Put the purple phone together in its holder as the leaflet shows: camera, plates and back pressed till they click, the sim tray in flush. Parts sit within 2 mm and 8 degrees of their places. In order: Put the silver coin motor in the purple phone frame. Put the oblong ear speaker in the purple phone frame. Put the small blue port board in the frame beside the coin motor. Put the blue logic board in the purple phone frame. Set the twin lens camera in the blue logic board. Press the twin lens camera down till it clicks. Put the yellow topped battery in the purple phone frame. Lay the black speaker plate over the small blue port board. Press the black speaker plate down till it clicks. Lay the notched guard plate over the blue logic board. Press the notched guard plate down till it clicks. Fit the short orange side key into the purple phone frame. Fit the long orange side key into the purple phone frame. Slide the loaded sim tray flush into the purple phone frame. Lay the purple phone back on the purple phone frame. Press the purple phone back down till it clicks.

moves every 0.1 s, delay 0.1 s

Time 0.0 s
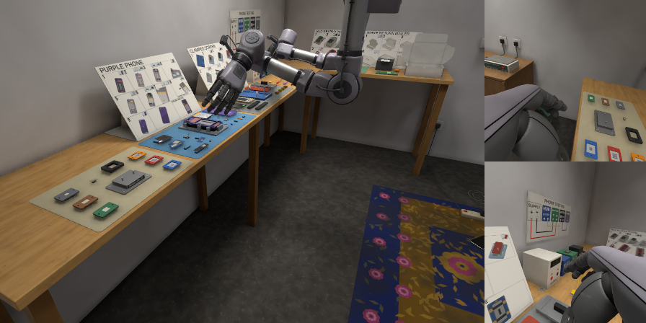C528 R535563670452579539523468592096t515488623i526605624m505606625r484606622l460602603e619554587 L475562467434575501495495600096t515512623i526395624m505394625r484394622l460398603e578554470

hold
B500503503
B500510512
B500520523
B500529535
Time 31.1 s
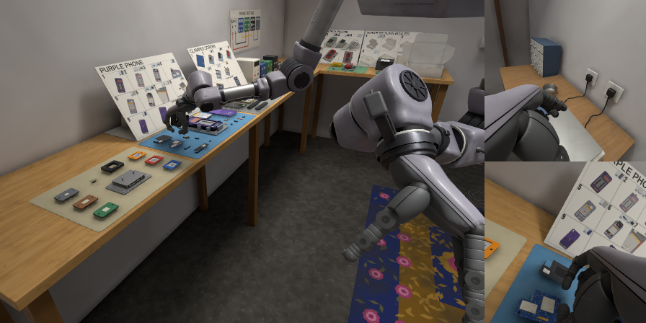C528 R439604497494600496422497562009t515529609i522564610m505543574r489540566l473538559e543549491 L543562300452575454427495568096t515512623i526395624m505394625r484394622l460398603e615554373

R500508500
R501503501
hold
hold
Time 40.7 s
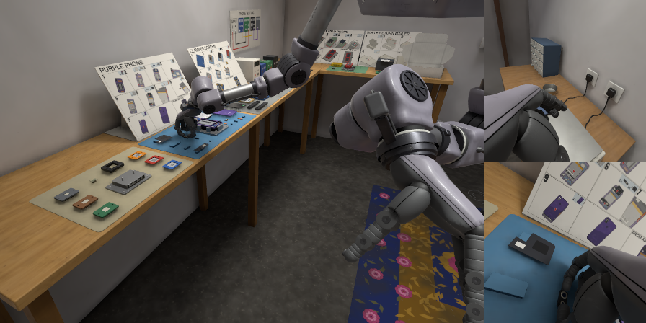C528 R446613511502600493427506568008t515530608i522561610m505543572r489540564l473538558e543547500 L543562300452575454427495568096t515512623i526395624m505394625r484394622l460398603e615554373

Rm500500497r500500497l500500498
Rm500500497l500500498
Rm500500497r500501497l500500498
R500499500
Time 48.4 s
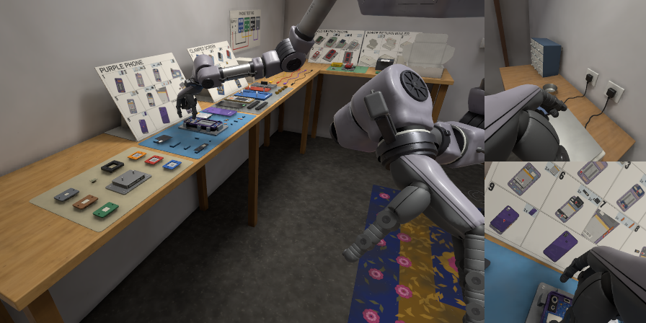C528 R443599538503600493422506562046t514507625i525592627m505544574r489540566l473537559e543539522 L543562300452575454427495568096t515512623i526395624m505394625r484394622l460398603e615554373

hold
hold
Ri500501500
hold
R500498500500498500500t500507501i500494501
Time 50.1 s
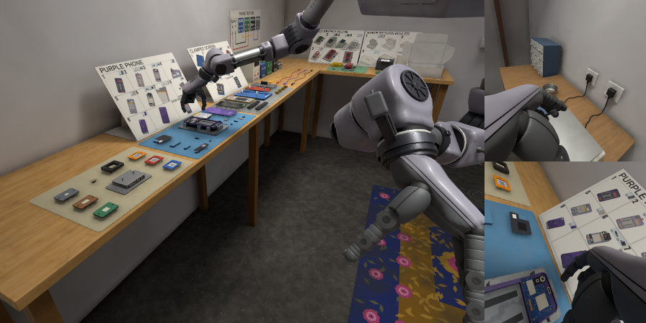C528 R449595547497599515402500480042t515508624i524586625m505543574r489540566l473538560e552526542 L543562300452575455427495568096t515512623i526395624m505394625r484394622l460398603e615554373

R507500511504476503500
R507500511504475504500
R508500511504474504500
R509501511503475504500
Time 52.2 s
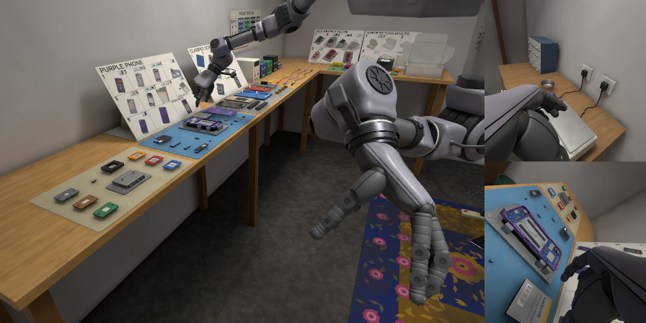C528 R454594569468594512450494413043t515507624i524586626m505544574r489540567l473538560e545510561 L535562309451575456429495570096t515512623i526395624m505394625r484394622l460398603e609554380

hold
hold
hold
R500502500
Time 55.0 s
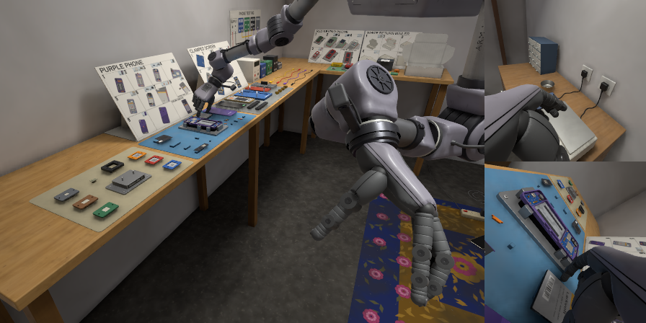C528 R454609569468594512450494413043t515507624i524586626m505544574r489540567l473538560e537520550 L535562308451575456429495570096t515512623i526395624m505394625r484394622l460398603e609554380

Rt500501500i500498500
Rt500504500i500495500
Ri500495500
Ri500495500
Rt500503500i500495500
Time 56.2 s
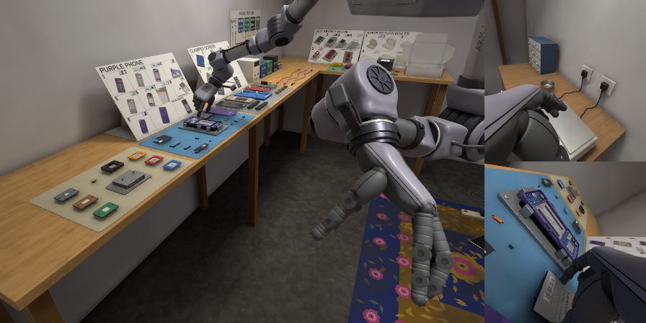C528 R454609569468594512450494413036t515511625i523579626m505544571r489540563l473538557e537520550 L535562308451575456429495570096t515512623i526395624m505394625r484394622l460398603e609554380

Rm500500497r500500497l500500498
hold
R500499500m500500497r500501498l500501498
R500496500
R500490500500500501500
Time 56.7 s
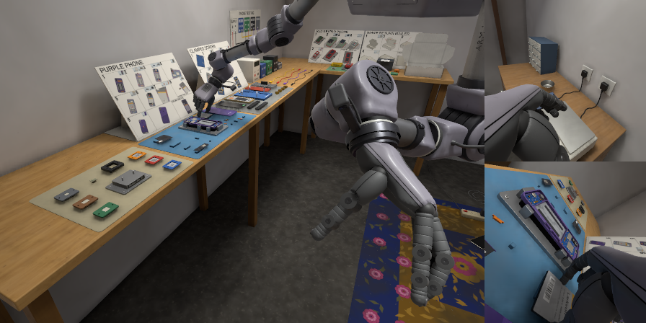C528 R454609569468594512450494413036t515511625i523579626m505544567r489540559l473538554e537520550 L535562308451575456429495570096t515512623i526395624m505394625r484394622l460398603e609554380

R501484497501501502500m500501498r500501499l500501499
R504482486502501503500
R507484473502501505500
R511491461502502506500
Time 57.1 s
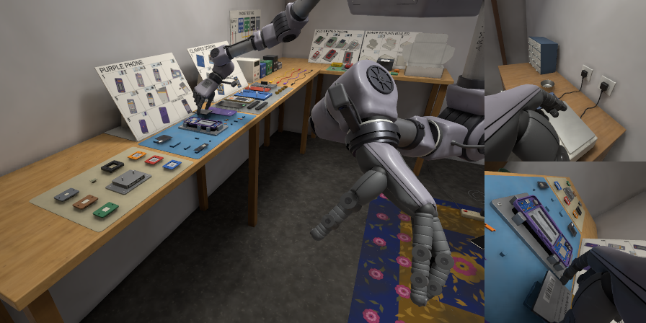C528 R454603566466593514450495414036t515511625i523579626m505545564r488542558l472539553e545517557 L535562308451575456429495570096t515512623i526395624m505394625r484394622l460398603e609554380

R513497455502502506500
R513500451502502507500
R511500454502501507500
R509499461502501506500
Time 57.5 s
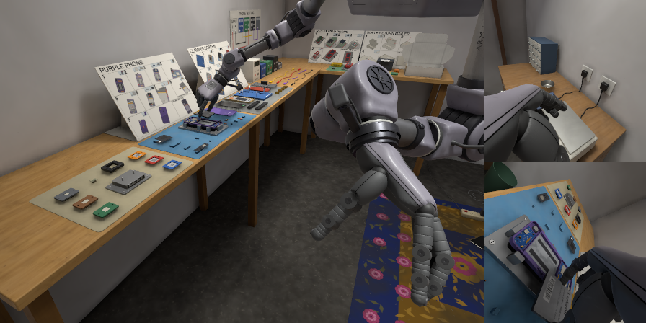C528 R459600549459589519448494415036t515511625i523579626m505545564r488542558l472539553e559515561 L535562308451575456429495570096t515512623i526395624m505394625r484394622l460398603e609554380

R507499469502501505500
R505500479501501504500
R503501487501501503500
R501501494
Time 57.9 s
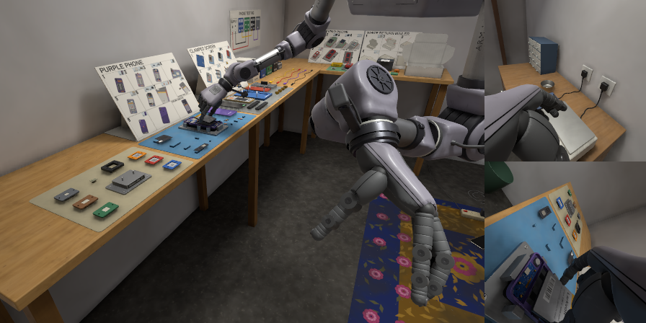C528 R462600535453585521447492416036t515511625i523579626m505545564r488542558l472539553e568524556 L535562308451575456429495570096t515512623i526395624m505394625r484394622l460398603e609554380

hold
hold
hold
hold
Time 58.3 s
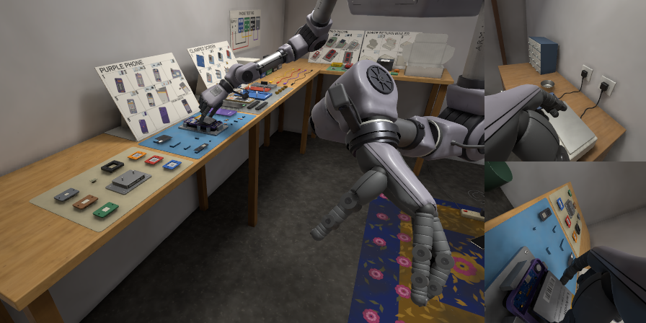C528 R462600533452585522447492416036t515511625i523579626m505545564r488542558l472539553e569525554 L535562308451575456429495570096t515512623i526395624m505394625r484394622l460398603e609554380

R499502501
R499503501500500501500
R500503500
R501503500
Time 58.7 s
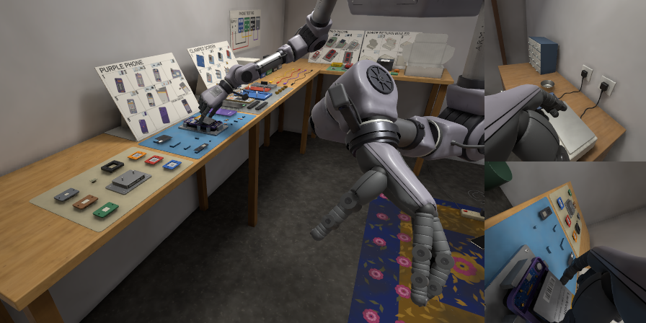C528 R462601534451584522447491416036t515511625i523579626m505545564r488542558l472539553e569526554 L535562308451575456429495570096t515512623i526395624m505394625r484394622l460398603e609554380

R500503500
R500503500t501506499i500495499
Rt500502500i500498500
Rt500499500i500501500
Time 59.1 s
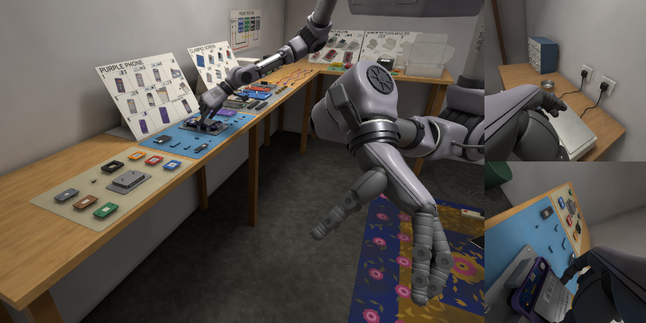C528 R462602534451584522447491416037t515510624i523579626m505545564r488542558l472539553e569527553 L535562308451575456429495570096t515512623i526395624m505394625r484394622l460398603e609554380

hold
Rt500499500i500501500
Ri500501500
Rt500497500i500503500
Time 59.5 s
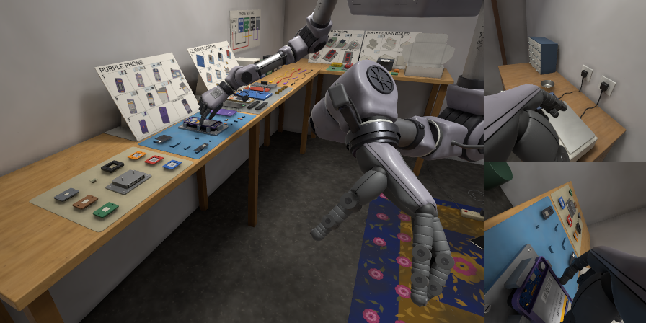C528 R462602534451584522447491416038t514509624i523580626m505545564r488542558l472539553e569527553 L535562308451575456429495570096t515512623i526395624m505394625r484394622l460398603e609554380

Rt501494500i501507500m500499503r500499502l500499502
Rt501493500m500499506r500499505l500499504
Rt500497500m500500506r500499506l500499505
Rt500501500i500501500m500500506r500499505l500499504
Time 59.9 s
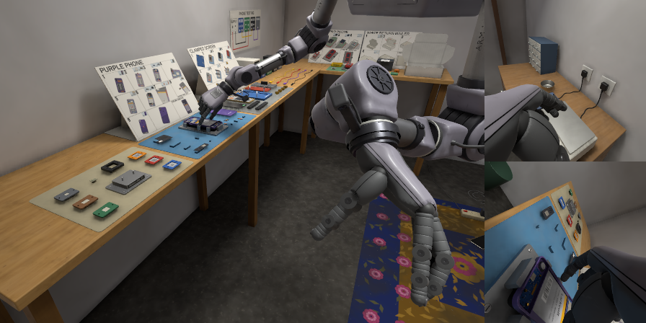C528 R462602534451584522447491416047t515503625i524587626m505544568r489541561l473538555e569527553 L535562308451575456429495570096t515512623i526395624m505394625r484394622l460398603e609554380

Rt500503500m500500505r500500503l500499503
Rm500499503r500500502
R500498500
R500495500m500500501
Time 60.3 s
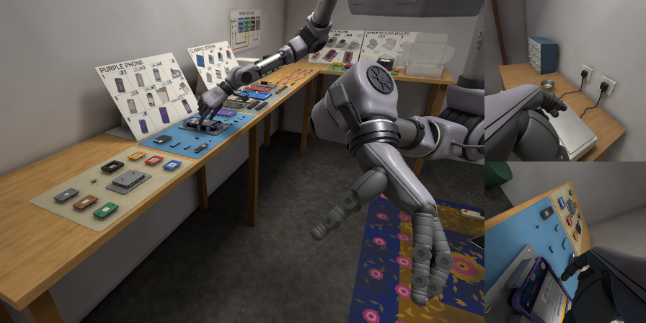C528 R462602534451584522447491416045t515505624i524587626m505544574r489540565l473537559e569527553 L535562308451575456429495570096t515512623i526395624m505394625r484394622l460398603e609554380

R500491500
R500489500
R500492500
hold
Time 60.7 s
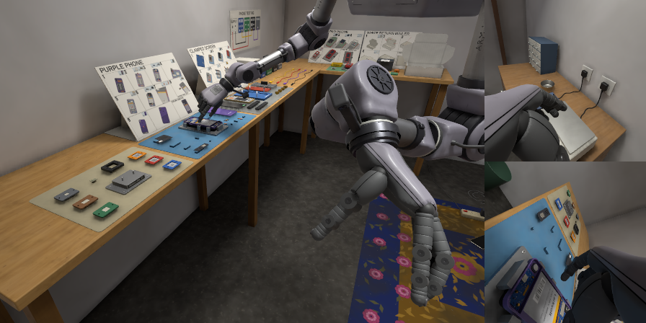C528 R462598534451584522447491416045t515506624i524587626m505544574r489540566l473537559e569524555 L535562308451575456429495570096t515512623i526395624m505394625r484394622l460398603e609554380

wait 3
Rt500498500i500502500
Rt500493501i501508501
Rt500487500i501514500
Rt500485498i501514498
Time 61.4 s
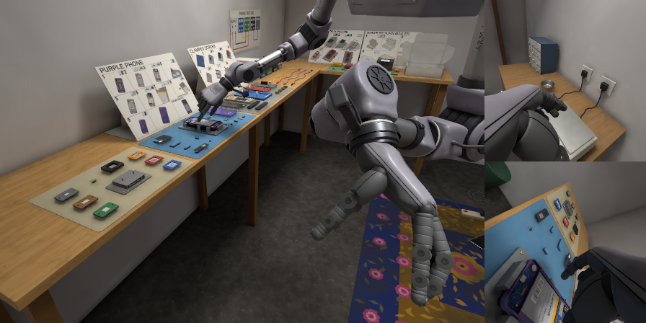C528 R462598534451584522447491416053t515501625i525593627m505544574r489540566l473537559e569524555 L535562308451575456429495570096t515512623i526395624m505394625r484394622l460398603e609554380

hold
hold
hold
Rt500499500
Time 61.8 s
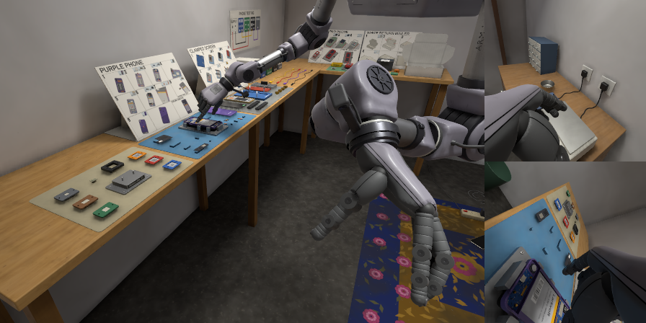C528 R462598534451584522447491416069t515488623i525600626m505544574r489540566l473537559e569524555 L535562308451575456429495570096t515512623i526395624m505394625r484394622l460398603e609554380

hold
hold
hold
R500497497500503498500t500503501i500500499
R500495492499507497500t500506502i500496500
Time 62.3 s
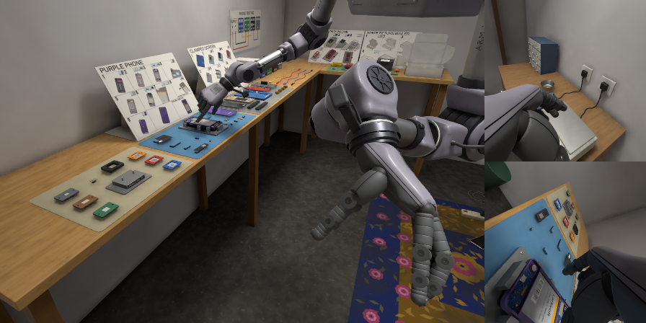C528 R462598534451584523446491416069t515488623i525600626m505544574r489540566l473537559e570524555 L535562308451575456429495570096t515512623i526395624m505394625r484394622l460398603e609554380

R499496485498514496500t500509501i499494499
R499499480497519495500t500511501i500495499
R499500476495522494500t500511499i500497498
R499500477495522494500t500510494i500496497
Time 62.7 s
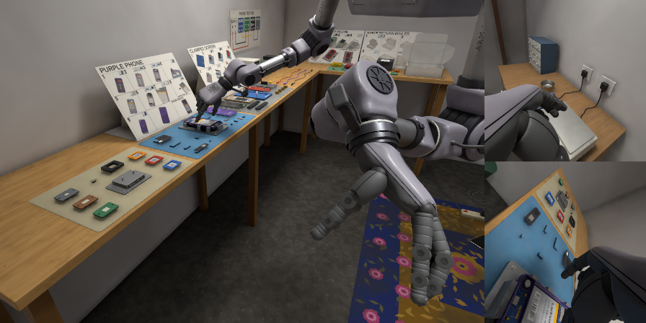C528 R462597528461588528432493427056t515497625i525592627m505544574r489540566l473537559e572531548 L535562308451575456429495570096t515512623i526395624m505394625r484394622l460398603e609554380

R499500478495521495500t500510490i499493493
R500501478494521496500t500510486i499491488
R500502477494522496500t500510488i499490486
R500502478494522496500t500510493i499491490
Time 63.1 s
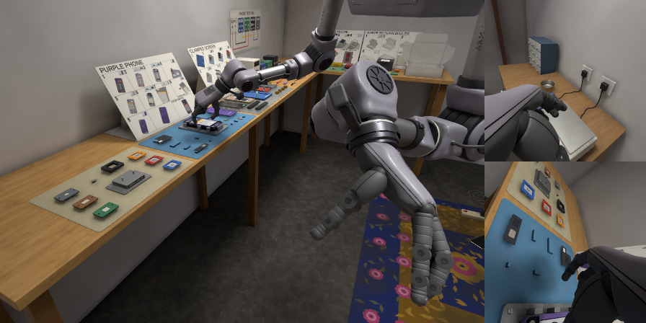C528 R463598517479593530410494457034t515513613i524581616m505544574r489540566l473537559e572545529 L535562308451575455429495570096t515512623i526395624m505394625r484394622l460398603e609554380

R499502478493522496500t500510498i499491496
R500502479493521497500i499490499
R500502479493521498500t500504500
R501503478492522498500
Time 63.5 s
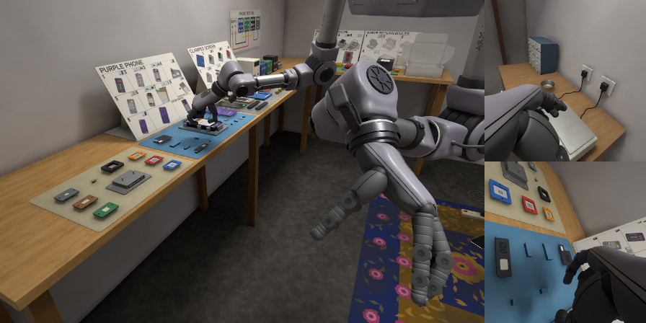C528 R463598509492596525401495484019t515523609i523571610m505544574r489540566l473537559e570550517 L535562308451575456429495570096t515512623i526395624m505394625r484394622l460398603e609554380

R500503479492522499500i500497500
R500504480493521500500t500501500
R501505479493521500500t500502500i500498500
R501506479493521500500t500500499i500499500
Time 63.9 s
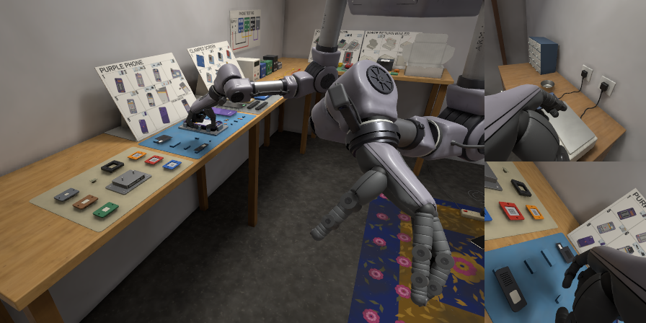C528 R463600500499599515402497517015t515525609i523566609m505544574r489540566l473537559e568553502 L535562308451575456429495570096t515512623i526395624m505394625r484394622l460398603e609554380

R501506480493521501500t500502499i500497499m500500499
R501507482493521502500t500501500i500500501m500499500
R502510483493521503500t500500501i500499500m500499500
R502513485493520503500t500503499i500498499m500500499r500500499l500500499
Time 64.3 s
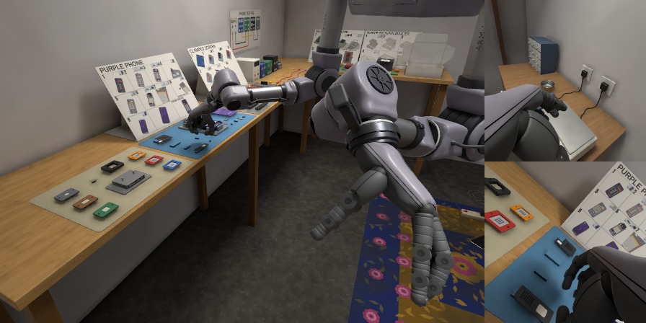C528 R464603491501600504412499547012t516527608i522563609m505544574r489540566l473537559e566554490 L535562308451575456429495570096t515512623i526395624m505394625r484394622l460398603e609554380

R501513490495515503500t500502500i500501500m500501500r500500501l500500501
R500512496497511502500t500501500
R501507499m500500501r500500501l500500501
R500502500
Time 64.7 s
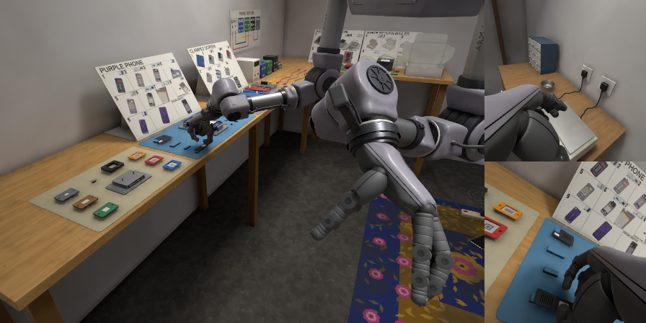C528 R464608486497600497426500567010t516529608i522564609m505544574r489540566l473537560e565554484 L535562308451575456429495570096t515512623i526395624m505394625r484394622l460398603e609554380

R500500500500500500500
hold
R500500500
R500503499
R500506499
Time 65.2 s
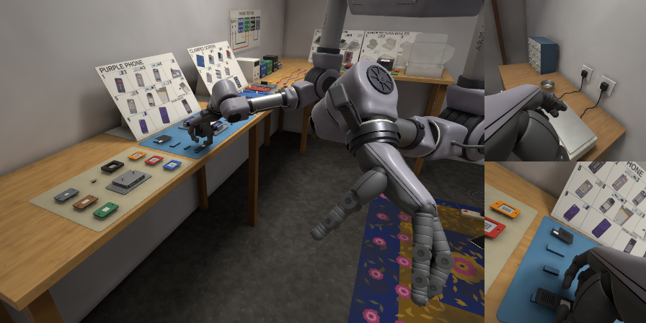C528 R464609486497600496426500568011t515528608i522565610m505544575r489540566l473537560e565554484 L535562308451575456429495570096t515512623i526395624m505394625r484394622l460398603e609554380

R500507499
R499507500
R499505500
R500503500
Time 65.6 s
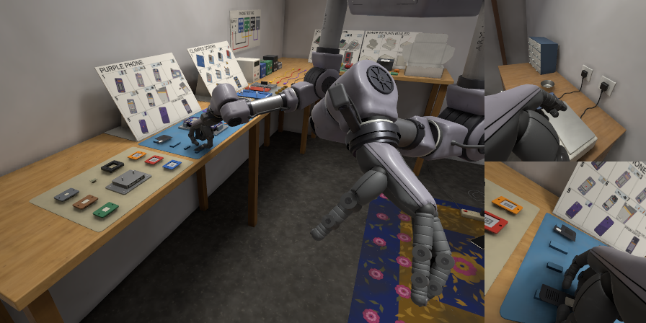C528 R464612486497600496426500568011t515528608i522565610m505544575r489540566l473537560e564554484 L535562308451575456429495570096t515512623i526395624m505394625r484394622l460398603e609554380

hold
R500501500500499500500
Rt500502500i500498500
Rt500506500i500495500
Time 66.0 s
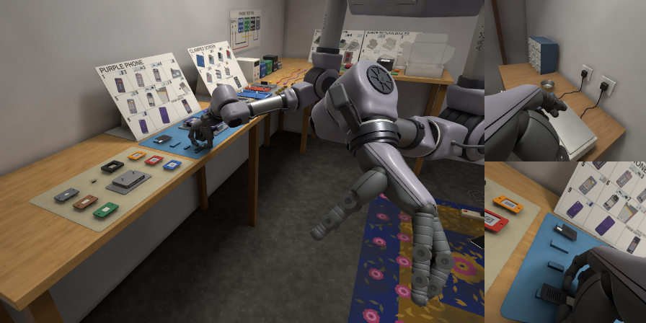C528 R464612486497600496426500567011t515528608i522565610m505544575r489540566l473537560e564554484 L535562308451575456429495570096t515512623i526395624m505394625r484394622l460398603e609554380

Rt500505500
Ri500495500
Rt500500499i500498499l500500499
Rt501502498i500496497m500500498r500500498l500500498
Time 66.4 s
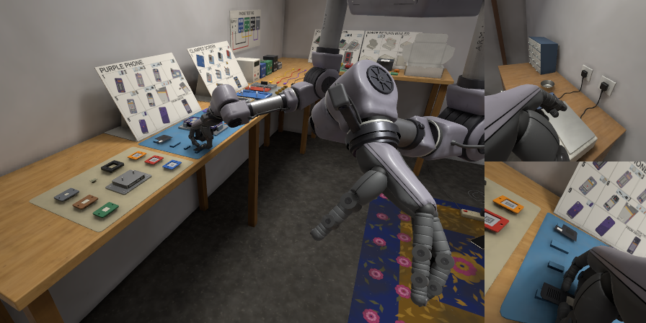C528 R464612486496600496426500567006t515531609i522561611m505544575r489540566l473537560e564554484 L535562308451575456429495570096t515512623i526395624m505394625r484394622l460398603e609554380

Rt501505497i500494496m500500497r500500497l500500497
Rt501506497m500500497r500500497
Rt501508497i500494497m500500497r500500497l500500497
Rt501507497m500500497r500500497
